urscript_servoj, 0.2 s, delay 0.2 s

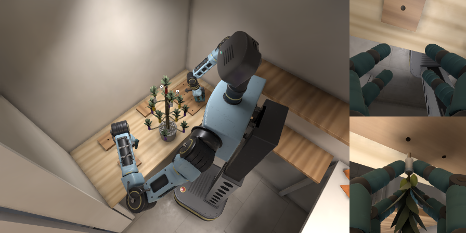R joints 70 62 -123 92 85 -64 108, 284 -385 84, -40 -11 -91, 27 -96 0, 5, tips 19 -9 131, 19 12 130, -19 7 128, -19 -4 128. L joints 30 48 -40 110 56 -100 132, 430 244 244, 0 0 -100, 0 -100 0, 39, tips 19 28 131, 19 -28 131, -19 -28 131, -19 28 131. Torso joints 817. Base. Camera 16 495 1201, 27 -49 -83, -87 -50 1
servoj([1.2287, 1.0772, -2.1501, 1.6064, 1.4818, -1.1098, 1.8902]) # right
rq_move(244) # right
set_thumb([0.019, -0.009, 0.131]) # right
set_index([0.019, 0.012, 0.130]) # right
set_middle([-0.019, 0.007, 0.128]) # right
set_ring([-0.019, -0.004, 0.128]) # right
servoj([0.5310, 0.8446, -0.6971, 1.9239, 0.9833, -1.7453, 2.3038]) # left
rq_move(166) # left
set_thumb([0.019, 0.028, 0.131]) # left
set_index([0.019, -0.028, 0.131]) # left
set_middle([-0.019, -0.028, 0.131]) # left
set_ring([-0.019, 0.028, 0.131]) # left
set_torso([0.817])
set_base([0.000, 0.000, 0.0000])

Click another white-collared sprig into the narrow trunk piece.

servoj([1.4384, 1.2095, -2.0608, 1.8798, 1.5404, -1.3865, 2.0603]) # right
rq_move(255) # right
set_thumb([0.019, 0.006, 0.124]) # right
set_index([0.019, -0.011, 0.118]) # right
set_middle([-0.019, -0.010, 0.119]) # right
set_ring([-0.019, 0.011, 0.119]) # right
servoj([0.5323, 0.8440, -0.6969, 1.9230, 0.9835, -1.7461, 2.3033]) # left
set_index([0.019, -0.028, 0.132]) # left
set_middle([-0.019, -0.028, 0.132]) # left
set_base([0.000, 0.000, -0.0001])
